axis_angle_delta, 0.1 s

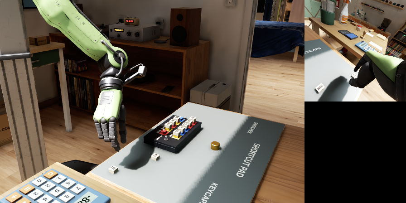R 107 -576 79, 14 -16 -98, -66 -75 3, 14, tips 15 26 125, 15 67 126, 7 43 74, -10 41 66. Base. Camera -91 -1170 445, 41 83 -37, 90 -44 0

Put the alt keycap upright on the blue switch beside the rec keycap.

position: -2.1 -1.2 -1.2; rotation: -0.27 -0.05 -0.96 9.1; gripper: 1.4; thumb: 0.0 0.0 0.0; index: 0.0 0.1 0.0; middle: 0.0 0.0 0.0; ring: 0.0 0.0 0.0
base: 0.0 0.0 0.0
